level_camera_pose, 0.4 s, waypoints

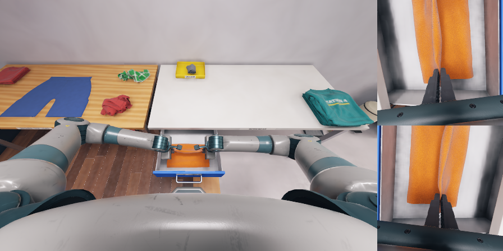R 104 802 308, -10 97 22, 2 -22 97, 5. L -110 802 308, 10 97 22, 3 22 -97, 5. Base. Head 0 57. Camera 1572, 0 84 54, 100 0 0
R526701327490597522502478597005 L473700327510597522503522403005 B500500500 E500500

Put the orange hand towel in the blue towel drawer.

R526707321490594532503468595000 L473707321510594532504532405000 B500501500
